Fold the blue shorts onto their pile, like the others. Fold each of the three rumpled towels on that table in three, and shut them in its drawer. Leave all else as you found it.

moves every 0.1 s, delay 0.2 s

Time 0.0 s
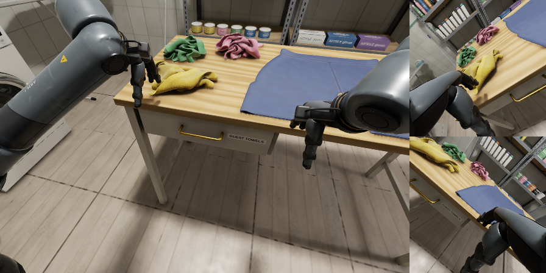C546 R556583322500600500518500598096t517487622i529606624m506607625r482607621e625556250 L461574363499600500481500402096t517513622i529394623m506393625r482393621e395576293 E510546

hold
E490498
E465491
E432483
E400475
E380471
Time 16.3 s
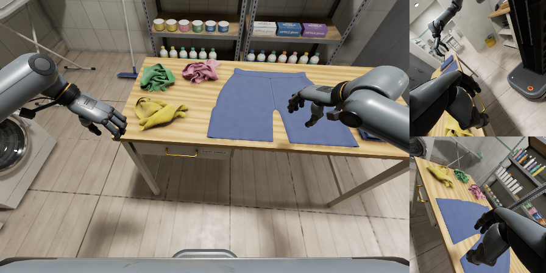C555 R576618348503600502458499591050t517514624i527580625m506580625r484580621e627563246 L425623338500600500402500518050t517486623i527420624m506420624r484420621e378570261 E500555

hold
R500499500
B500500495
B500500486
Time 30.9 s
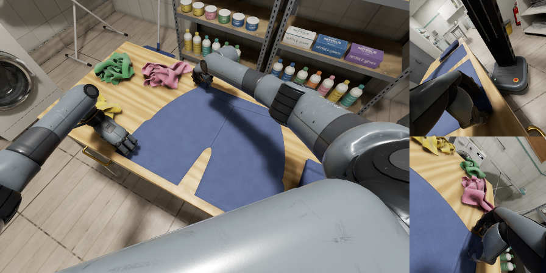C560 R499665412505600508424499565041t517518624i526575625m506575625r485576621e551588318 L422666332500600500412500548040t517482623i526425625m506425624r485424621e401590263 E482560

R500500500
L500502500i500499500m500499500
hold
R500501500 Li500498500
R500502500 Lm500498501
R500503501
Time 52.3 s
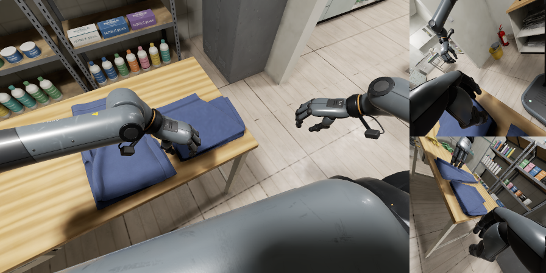C560 R586639337492600504412491547024t517526624i525567625m506567625r486568621e624557246 L483634313500600499400500497039t516481623i526425625m506425625r485425621e388566264 E482560

hold
hold
hold
B500500500 E503499
E521495
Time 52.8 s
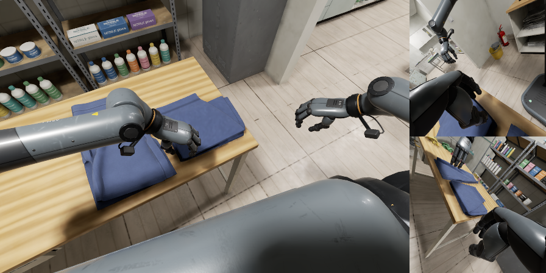C560 R586639337492600504412491547024t517526624i525567625m506567625r486568621e624557246 L483634313500600499400500497039t516481623i526425625m506425625r485425621e387566264 E482560

E549489
E574484
E583482
E568485
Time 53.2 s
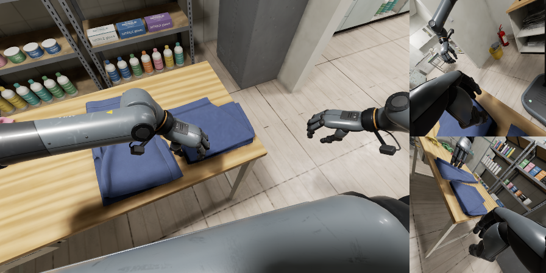C559 R598639326493600505418491557024t517526624i525567625m506567625r486568621e625557231 L492635314500600499400500509039t516481623i526425625m506425625r485425621e392567277 E489559

hold
hold
hold
hold
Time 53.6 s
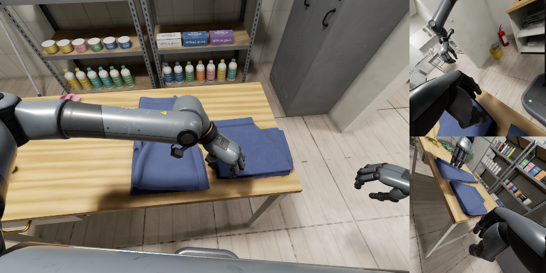C555 R620641295495600507437491577024t517526624i525567625m506567625r486568621e621559197 L515636312500600499406500535039t516481623i526425625m506425625r485425621e408568303 E504555

hold
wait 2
R495499503i500501500m500501500 L494500502500498500500t500501500
R488499506500501500500t500498500i500502500m500502500r500502500 L488500504500495500500t500502500i500499500m500499500r500499500
R481498510499502500500 L481500506500491500500
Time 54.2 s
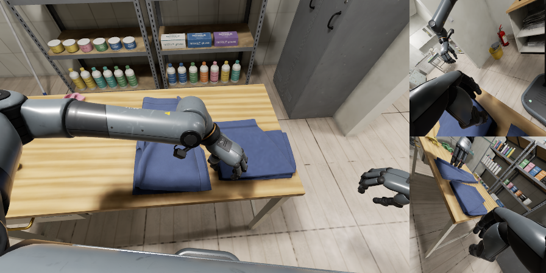C555 R620641294495600507438491578024t517526624i525567625m506567625r486568621e620559195 L516636312500600499407500536039t516481623i526425625m506425625r485425621e409568304 E505555

R475497513499502499500t500497500i500503500m500503500r500503500 L474500508500489500500t500502500i500498500m500498500r500498500
R469496517499503499500e506491512 L469500510500487500500i500498500m500498500
R465497518499503499500t500498500i500502500m500503500r500502500e506493516 L466501511500485500500t500502500i500497500m500497500r500498500
R464497519499503499500t500497500i500502500m500503500r500502500e509485522 L466501511500484500500r500498500
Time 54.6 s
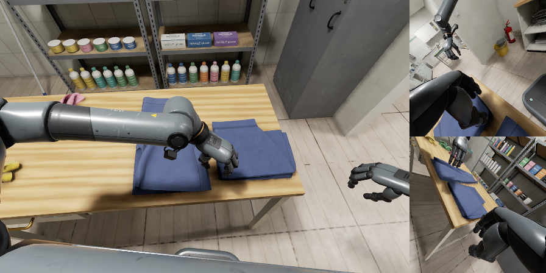C555 R613640298495600506439492579028t517524624i526569625m506569625r485570621e622556198 L508636315500600499403500525042t516483623i526424625m506424625r485424621e402566300 E505555

R464498519500504500500i500502500r500502500 L466501512500484500500t500503500i500498500m500498500r500498500
R463499519500504500500t500497500i500503500m500503500r500503500 L467502512500484501500r500498500
R462498519499503500500e506496529 L468501512500484501500t501503500i500498500m500498500r500498500
R462498518499503500500t500496500i500504500m500503500r500504500 L469501511500484500500i500498500r500498500
